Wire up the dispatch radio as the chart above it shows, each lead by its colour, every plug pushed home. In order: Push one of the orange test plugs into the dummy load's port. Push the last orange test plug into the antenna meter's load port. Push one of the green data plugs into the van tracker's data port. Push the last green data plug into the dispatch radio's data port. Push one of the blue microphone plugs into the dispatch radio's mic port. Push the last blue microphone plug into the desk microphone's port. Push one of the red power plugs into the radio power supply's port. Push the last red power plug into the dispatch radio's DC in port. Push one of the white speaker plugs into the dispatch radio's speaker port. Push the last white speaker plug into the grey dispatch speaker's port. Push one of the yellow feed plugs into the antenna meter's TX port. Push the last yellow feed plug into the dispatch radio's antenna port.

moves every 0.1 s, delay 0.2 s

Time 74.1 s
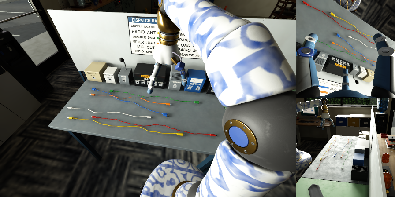C547 R517576345500600500402501518142t500418647i571541647m429541647e540533270 E512547

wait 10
B504503502
B512509507
B521515512
B525518513
B521515511
hold
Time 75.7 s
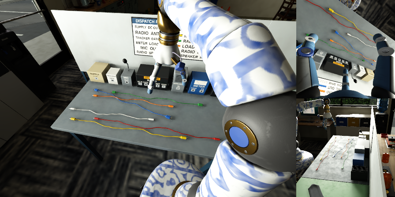C547 R517576345500600500402500518142t500418647i571541647m429541647e541533268 E512547

hold
hold
hold
hold
hold
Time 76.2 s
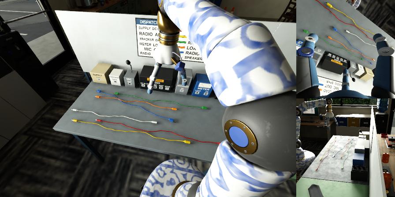C547 R517576345500600500402500518142t500418647i571541647m429541647e540533270 E512547

hold
hold
R500498500
R500491500e500492500
R500483500e500483500
R500476500e500478500
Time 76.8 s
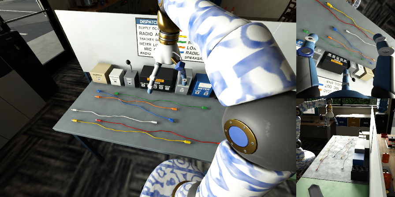C547 R517575345500600500402501518142t500418647i571541647m429541647e540533270 E512547

R500473500e499478501
R500474500e500478501
R500478500e500478500
R501482500e500478499
R500488500e501480498
